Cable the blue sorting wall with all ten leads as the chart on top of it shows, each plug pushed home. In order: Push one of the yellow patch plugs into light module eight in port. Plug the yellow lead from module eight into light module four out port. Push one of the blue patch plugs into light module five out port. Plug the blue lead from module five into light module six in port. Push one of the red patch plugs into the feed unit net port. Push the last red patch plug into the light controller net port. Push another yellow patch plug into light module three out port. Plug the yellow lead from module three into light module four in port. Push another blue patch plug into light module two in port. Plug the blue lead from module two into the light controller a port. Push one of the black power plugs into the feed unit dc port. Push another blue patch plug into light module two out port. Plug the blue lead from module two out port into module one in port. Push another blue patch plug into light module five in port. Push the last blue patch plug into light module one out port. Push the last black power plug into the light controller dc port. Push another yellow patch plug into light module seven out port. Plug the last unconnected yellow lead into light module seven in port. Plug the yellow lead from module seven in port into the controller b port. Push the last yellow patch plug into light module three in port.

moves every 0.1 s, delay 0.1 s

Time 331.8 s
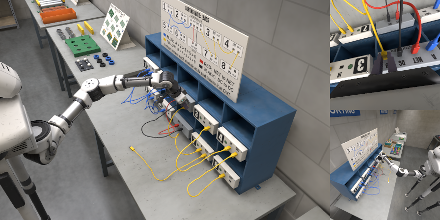C538 R529727545543587525451499587014e415693534

R504502503
R501501501501500498500
R499501500
R499501499
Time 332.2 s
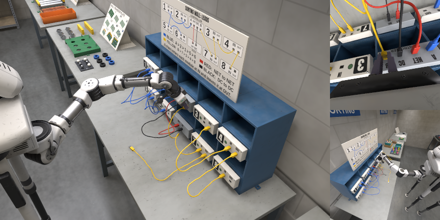C538 R529727545544586526451499587014e414693535

hold
hold
R500500500500500500500
hold
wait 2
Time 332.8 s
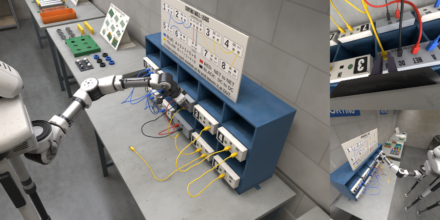C538 R529727545545585526451499587014e413693535

R499500500500500500514
hold
hold
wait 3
R500499500
